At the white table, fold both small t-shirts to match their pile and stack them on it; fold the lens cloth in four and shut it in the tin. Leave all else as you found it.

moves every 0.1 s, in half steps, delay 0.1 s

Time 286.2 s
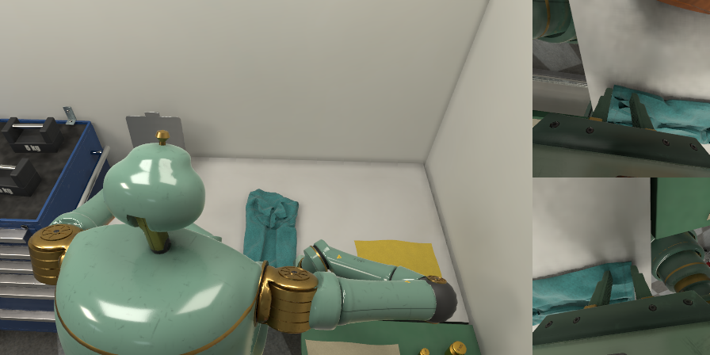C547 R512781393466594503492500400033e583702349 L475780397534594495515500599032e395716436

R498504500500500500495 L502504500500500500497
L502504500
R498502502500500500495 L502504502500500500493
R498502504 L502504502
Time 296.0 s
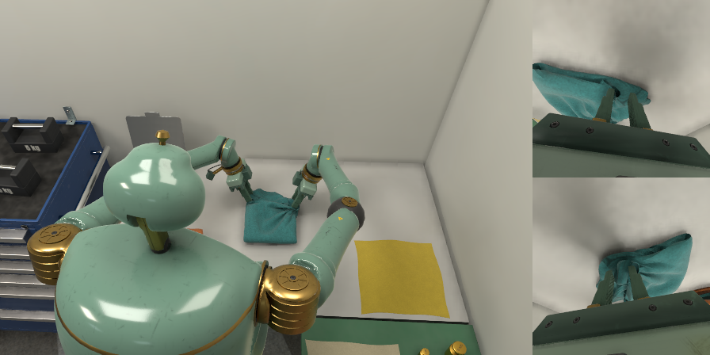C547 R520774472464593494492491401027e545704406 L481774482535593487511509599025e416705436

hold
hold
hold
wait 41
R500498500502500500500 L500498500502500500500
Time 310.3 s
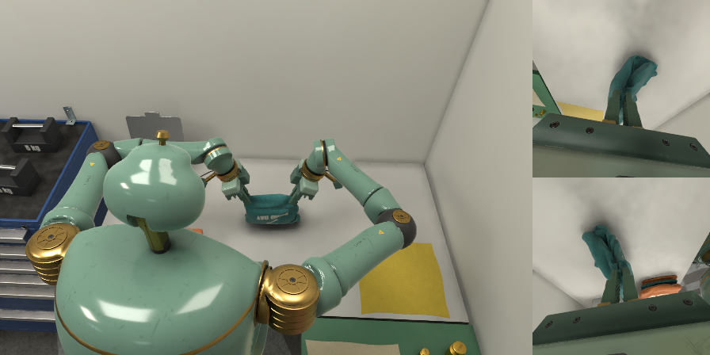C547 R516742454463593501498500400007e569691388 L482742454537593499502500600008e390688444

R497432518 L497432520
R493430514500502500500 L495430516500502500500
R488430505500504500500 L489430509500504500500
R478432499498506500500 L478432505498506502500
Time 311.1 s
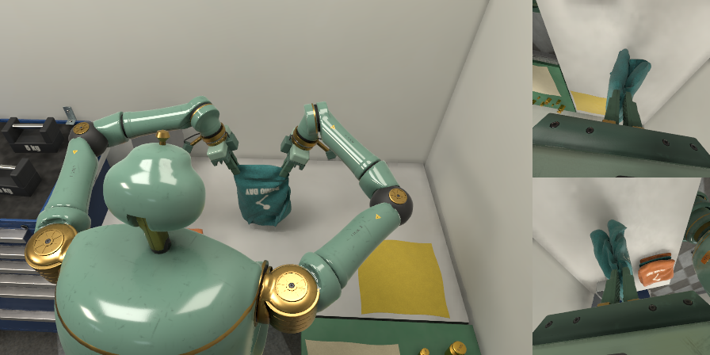C547 R505715454463593501490497400007e564678394 L472715458537593494509503600008e382672443

R437468478494512500500 L440466494494512502500
R435478476496512502500 L436476494496514502500
R433484476496514502500 L434484492496514502500
R433488476496514502500 L434490492494514502500
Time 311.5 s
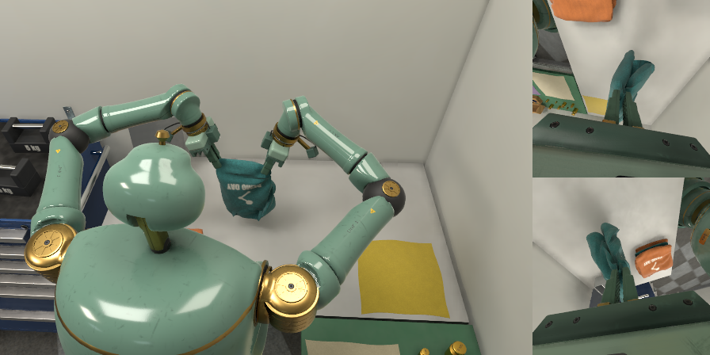C547 R491710450463593501481493402007e560677398 L458709457535593487519507598008e371670441

R431490476496514502500 L436492492494514502500
R433492476498514502500 L436492490496514502500
R433492474498512502500 L436492490496514502500
R433492474496512502500 L437492488496514502500
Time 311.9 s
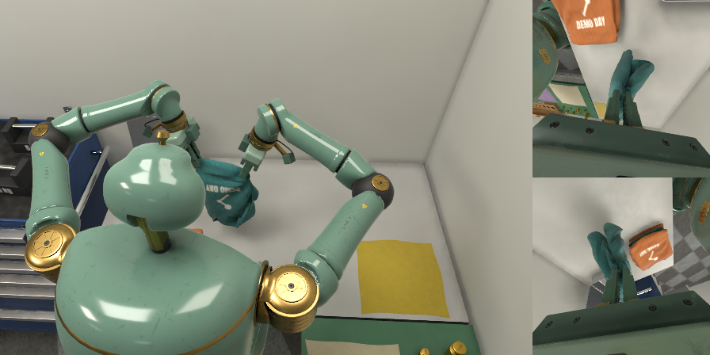C547 R477708445462592503471491405007e554677403 L445708455533592480529510595008e361669438

R433494474496514502500 L437494488496514502500
R433496474498514502500 L439494488496514502500
R434496472498512502500 L439494488498512502500
R434496472496512502500 L439496488498512504500
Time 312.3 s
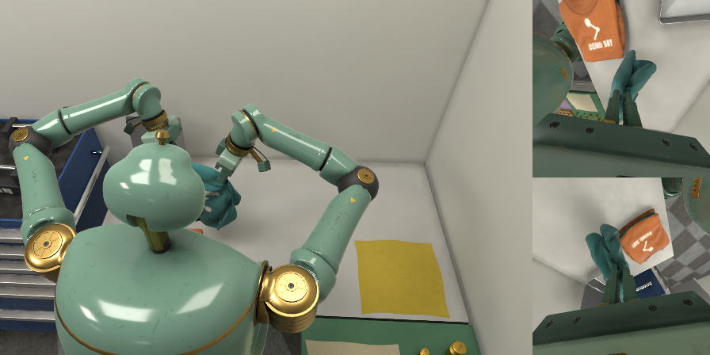C547 R462707439461592505462489408007e546677408 L431706453530592475538512592008e351669433

R432498472496514502500 L437498488496514504500
R434498472498512500500 L439498488496514502500
R434498472498512500500e449506523 L441498486498514502500
R434498472498512502500 L441498484498514504500
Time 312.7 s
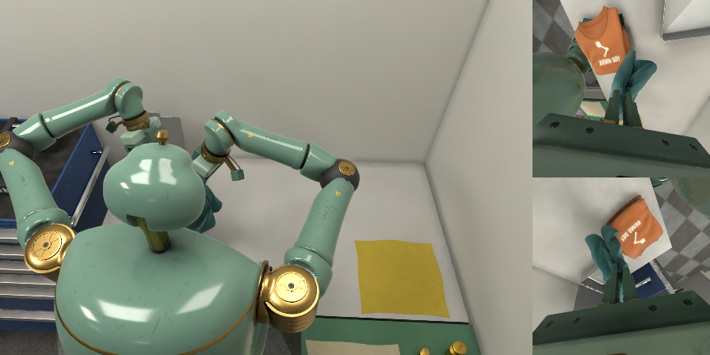C547 R447706434462592506453486413007e535677413 L418706450527592471547514587008e343669428

R436500472498512502500 L441498484496512504500
R436500472498514502500 L441498484496512502500
R436500472498514502500 L443498483498512502500
R436500470498512502500 L441498482498514504500
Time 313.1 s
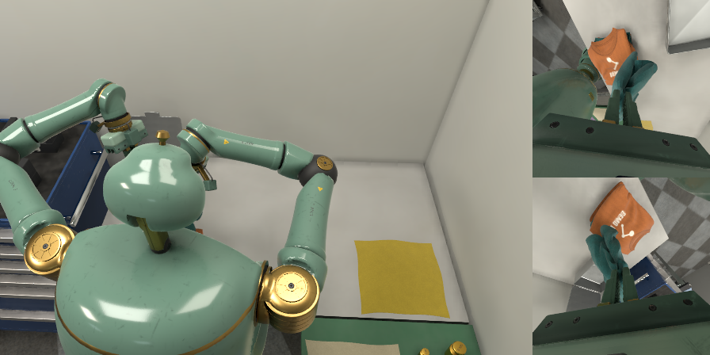C547 R433707428461592508445484418007e523677417 L405706447523592467554516582008e336669422

R436500468498512502500 L443498483498514504500
R436498468498512502500 L445498483498512502500
R436498468498512502500 L443498481496512502500
R436498470500512502500 L443498479498512504500
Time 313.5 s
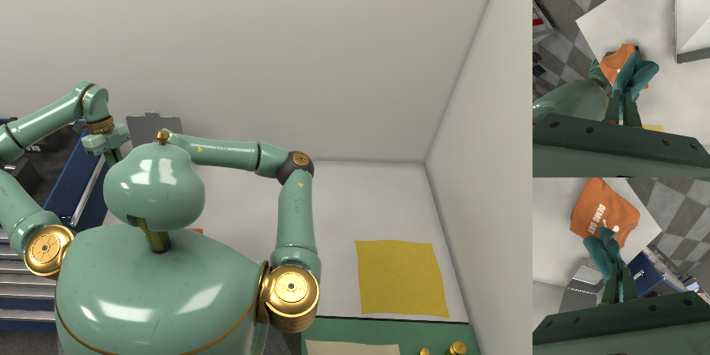C547 R418707421461592510438482424007e509676418 L392706443519591463562519577008e330669415

R438500470500512504500 L445498479498512504500
R444500473500510504500 L451498481498512502500
R451500475498510502500 L457498483498510502500
R457498477498508502500 L465498486498510504500
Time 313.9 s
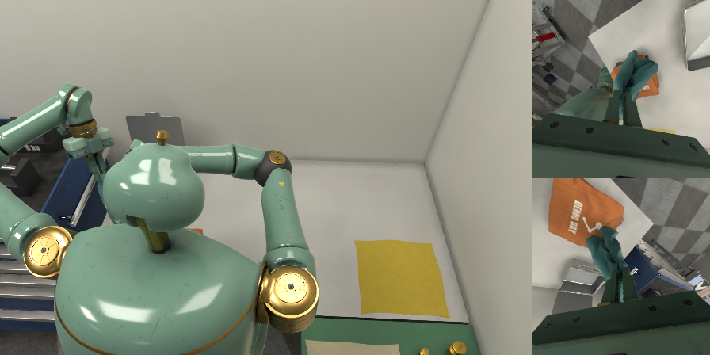C547 R406707415461591512432480429007e497675418 L382706439514591461567520571008e325670409

R465498482500506502500 L471498488498508502500
R475498486500506502500e468502494 L479498491498506502500
R483500491e480508497 L484498493
R492500494500502500500 L492500498
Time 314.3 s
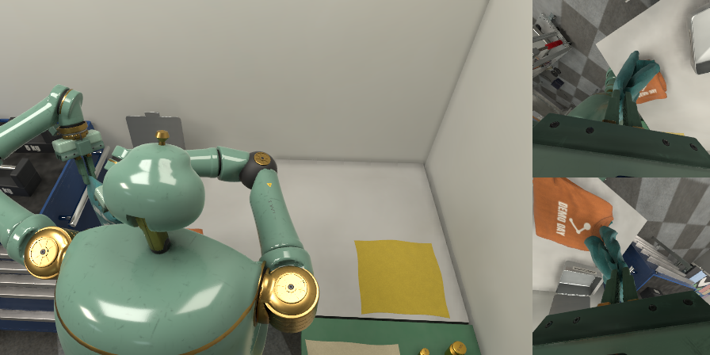C547 R399707412460591513429479432007e490675417 L376706437512591459570521568008e323670406

hold
R500498498
L500498498
hold
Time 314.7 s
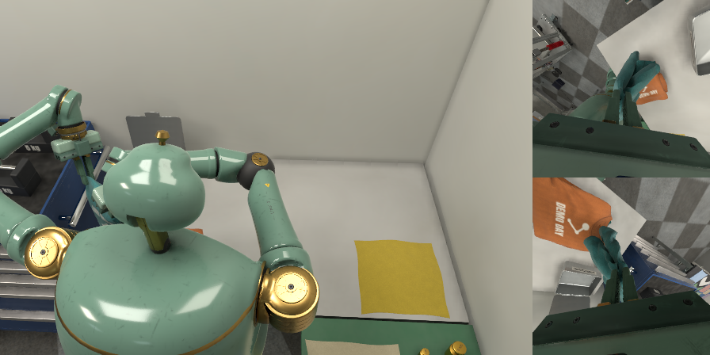C547 R399707412460591514429479432007e490675416 L376706437512591459570522568008e323670406

hold
hold
hold
hold
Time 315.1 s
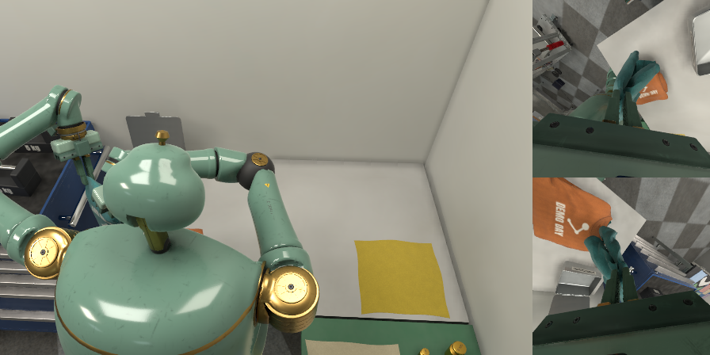C547 R399707412460591514429479432007e490675416 L376706437512591459570522568008e323670406

hold
hold
hold
hold
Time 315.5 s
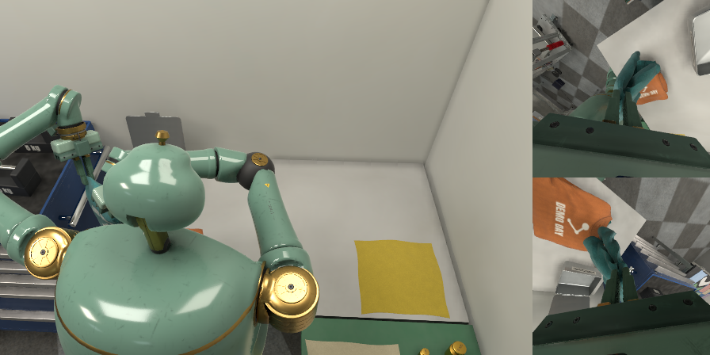C547 R399707412460591514429479432007e490675416 L376706437512591459570522568008e323670406

hold
hold
hold
hold
B499501498
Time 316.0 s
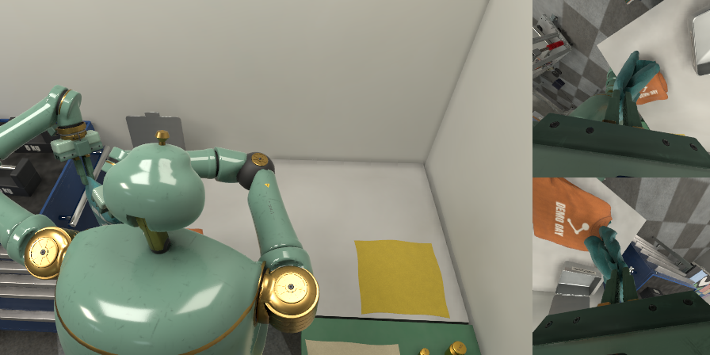C547 R399707412460591514429479432007e490675416 L376706437512591459570522568008e323670406

B496503492
B492507483
B487511475
B483515466
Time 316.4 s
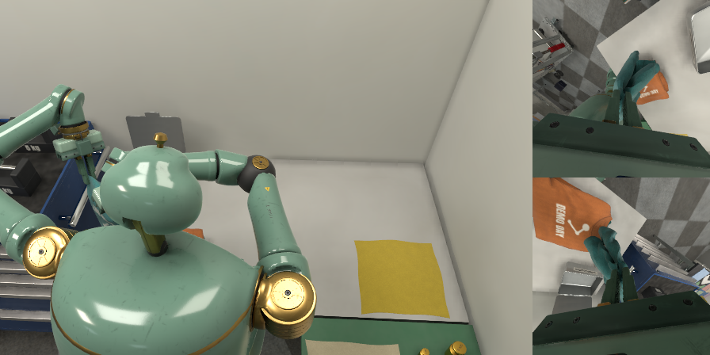C547 R399707412461591515426479436007e490675412 L377706437510591459573522565008e323670409

B479519458
B476522451
B474524446
B471527440
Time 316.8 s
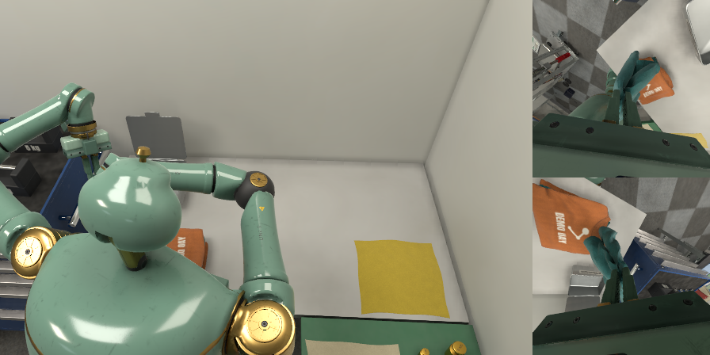C547 R399707410464591521418479447007e489675397 L381706438504591458582522553008e323670418

B469529437
B467531433
B467531431
B467531431
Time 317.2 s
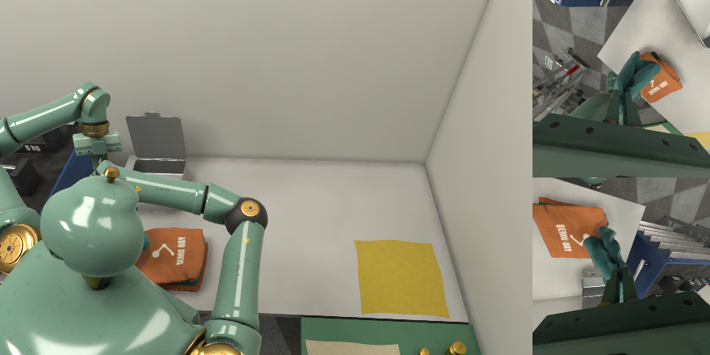C547 R398707407469591528409479464007e484675377 L386706439495591458591522536008e325670430

B468530433
B468530435
B470528439
B472526443
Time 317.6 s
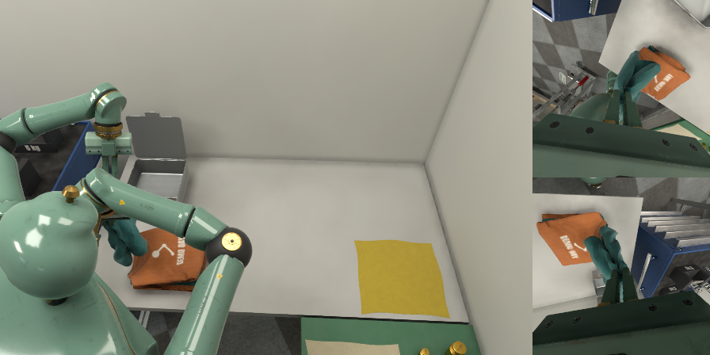C547 R397707405475591533404479483007e475675359 L391706438487591460596522518008e330670442

B475523448
B478520455
B482516463
B485513471
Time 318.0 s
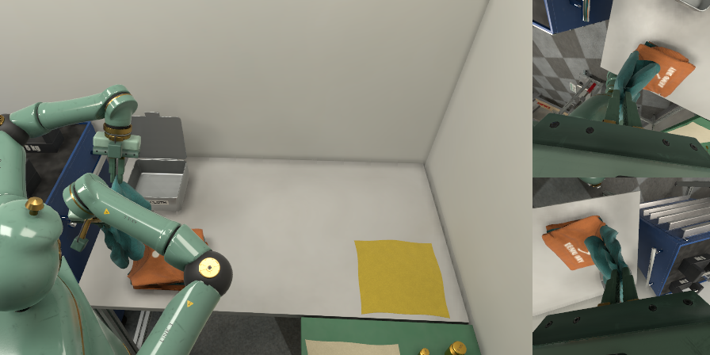C547 R396707403479591536402479496007e467675347 L395706437482591462598522504008e335670449

B490509480
B494505489
hold
hold
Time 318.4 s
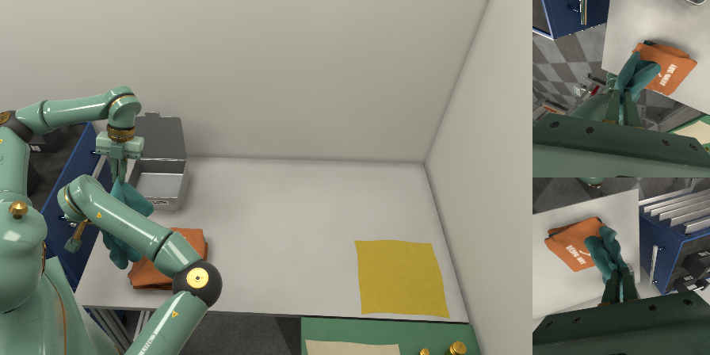C547 R395707403481591537402479500007e464675344 L396706437480591462598522501008e336670451

hold
hold
hold
hold
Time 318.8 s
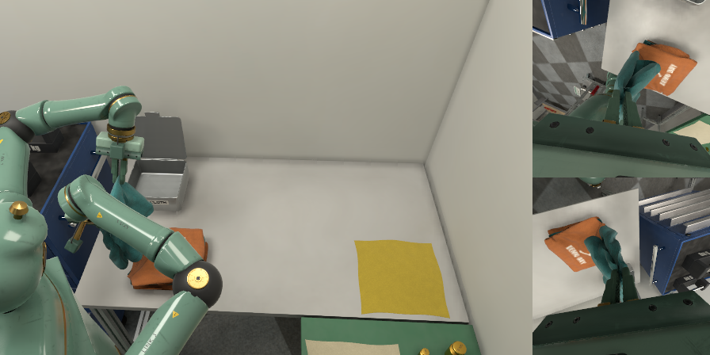C547 R395707403481591537402479500007e464675344 L396706437480591462598522501008e336670451

hold
hold
hold
hold
R500506500500500506500 L500508500500500504500
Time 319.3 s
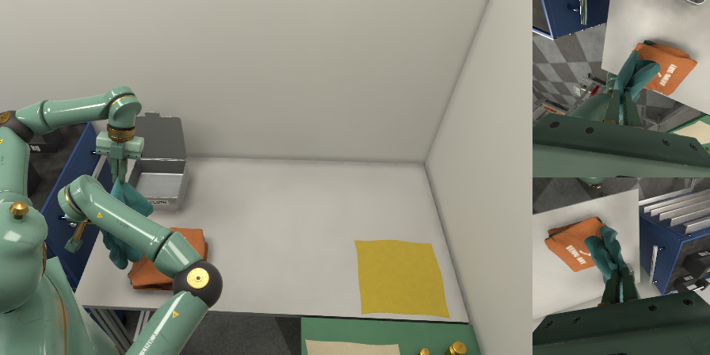C547 R395707403481591537402479500007e464675344 L396706437480591462598522501008e336670451

R500516500499500510500 L498518500499502510500
R500524500501502514500 L500526500501502514500
R500528500501502518500 L500530500501502516500
R502530500499500518500 L500532500499502516500
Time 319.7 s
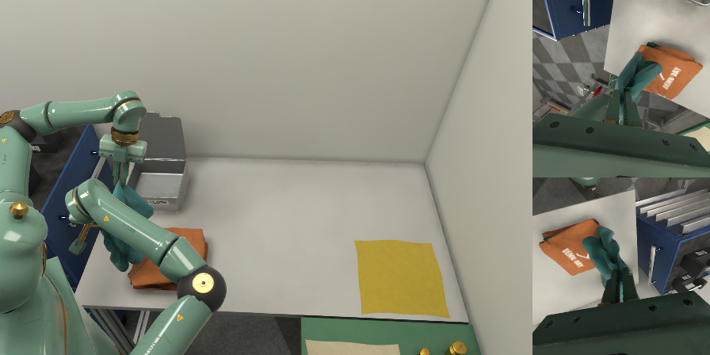C547 R395711403474589538404471501007e467683342 L396710437473589463596529500008e340670452

R502530500499500516500 L500534500499502514500
R502530500501500512500 L502534500501502512500
R502530500501500512500 L502532498501500512500
R504530500499502510500 L504532498499500510500
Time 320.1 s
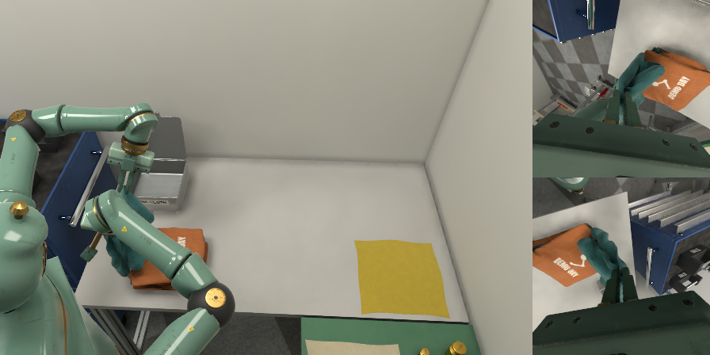C547 R396718404464585538408461500006e470693339 L396718437463585463592539499008e345671453

R504532498499500510500 L504532498500500508500
R504532498502500508500 L504532500500500506500
R506532498502500506500 L506532498502500506500
R506528498500500506500 L506526498502500506500
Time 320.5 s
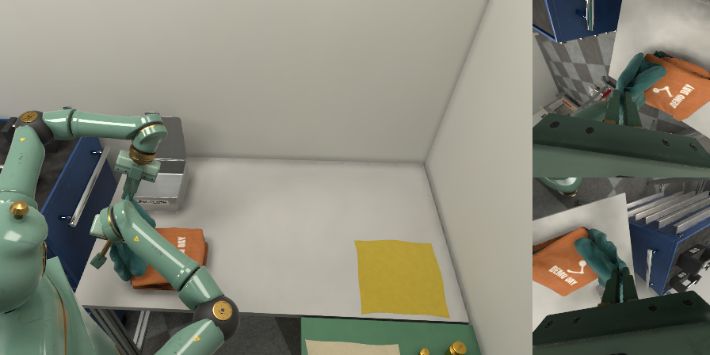C547 R397725404459583538411455500006e472700336 L397725437458583463589545499008e349673454

R504522498 L504520498
R502510498 L502512500
hold
hold
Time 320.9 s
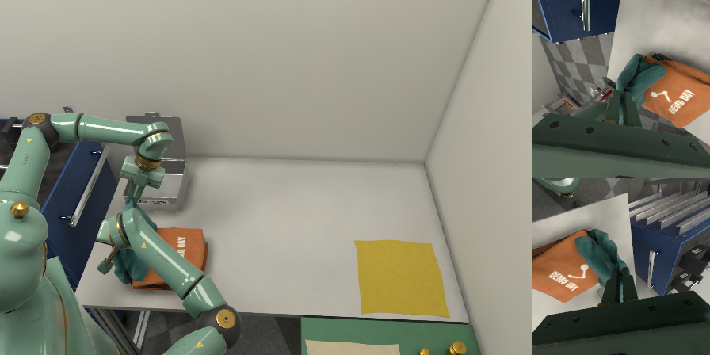C547 R398729404457582538412453501006e472703335 L398729437456582463588547500008e350674454

hold
hold
hold
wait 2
R504502500500500502500 L504500498500500502500
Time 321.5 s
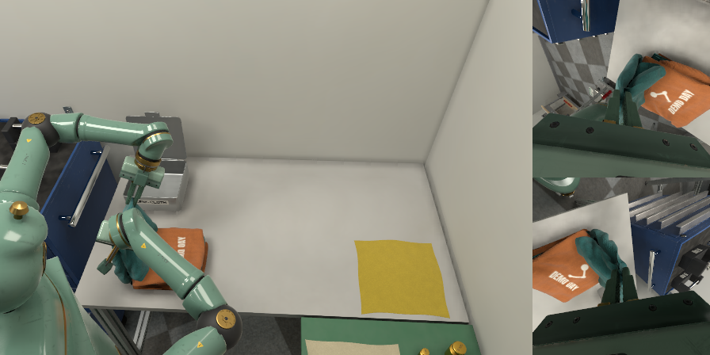C547 R398729404457582538412453501006e472703335 L398729437457582463588547500008e350674454

R510504501 L510502499
R518504499500500504500 L518504499500502504500
R524506499 L524506497500502504500
R528508498502500504500 L528510498500500504500
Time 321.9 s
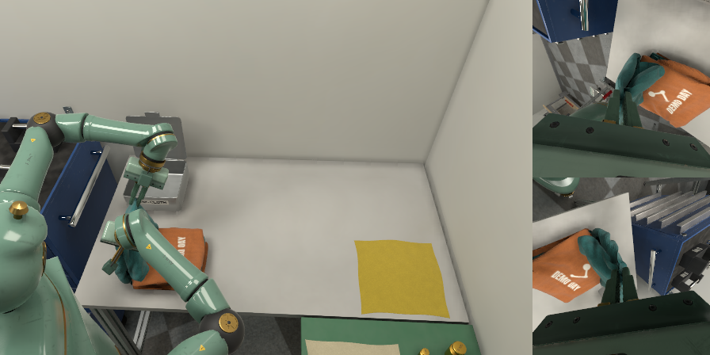C547 R401730404455581538412452501006e474704333 L402730437454581463587549499008e355674455

R530510498502500506500 L532510498500500504500
R532512500 L532510498500500504500
R534512500500502504500 L532512498500500504500
R532510498 L532512500
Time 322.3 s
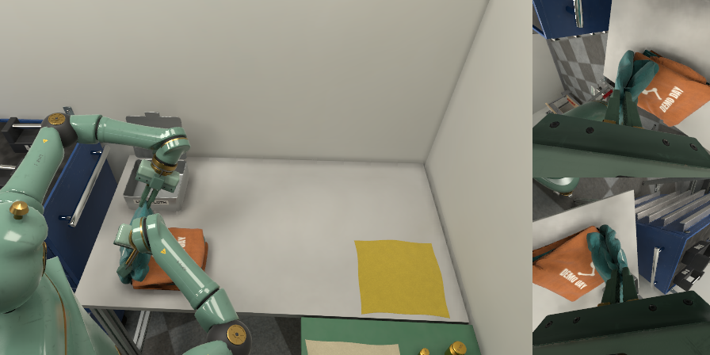C547 R408732404453579538414449501006e478708328 L409732437452579463586552499008e364675454

R532510498500500504500 L532512500502500502500
R532512500 L532512498502500502500
R532514500500500504500 L532514498500500504500
R532514500 L532514498
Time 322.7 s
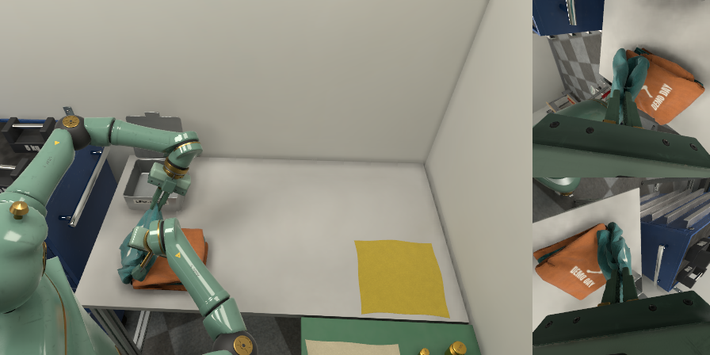C547 R416735404451578538415447501006e480710324 L416735437450578463584554499008e373676453

R530516498500500504500 L530516498500500502500
R530516498 L530516498
R530518500500500502500 L528518498500500502500
R528518500500500502500 L528518500502500504500
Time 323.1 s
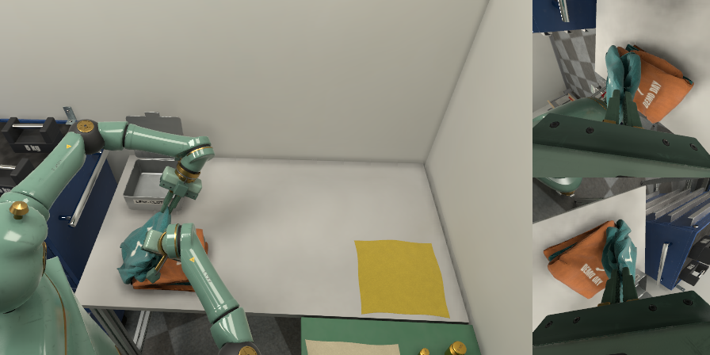C547 R422739404449577538417445501006e482712320 L423739437449577463584555499008e381678451

R528520498500500502500e503518482 L528520500
R528520498500500504500 L528522498500502502500
R528520500 L526522498
R526520500500500502500 L524522499500500502500
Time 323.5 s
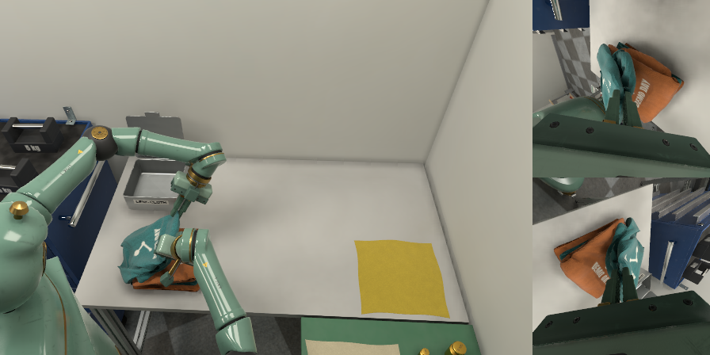C547 R429744403447576538418443501006e483715316 L429744437447576463582557499008e390681448

R524522499502500502500 L524522499
R524524499 L524524497502500502500
R526524500500502502500 L524526497502500504500
R524524499500500504500 L522526499
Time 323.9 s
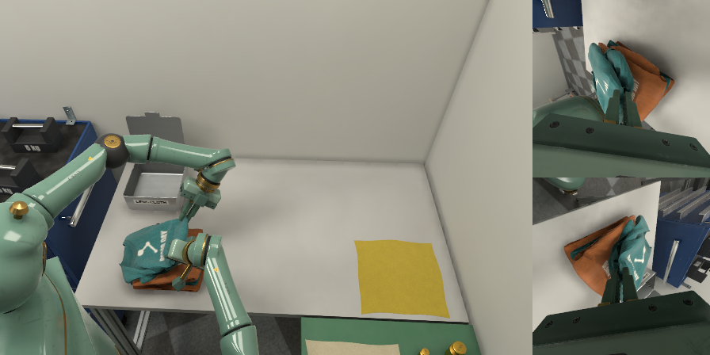C547 R434749403447575538419442501006e484717314 L435749437445575463581559499008e398685443

R522526499500500504500 L522526499500500502500
R520528499 L520526499500500502500
R520528499500500504500 L518528499500500504500
R518526499 L516526499
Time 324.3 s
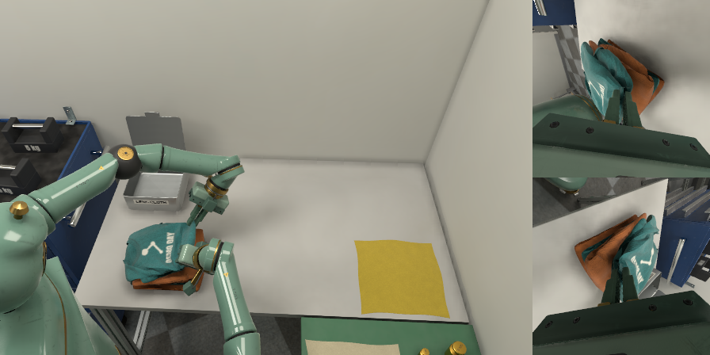C547 R439755403444574538420440501006e483720312 L439755437444574463580560499008e405690437

R514522499500502502500 L514524499502500502500
R508516498500502502500 L510516499502500502500
R506510500 L506512498
R504506500
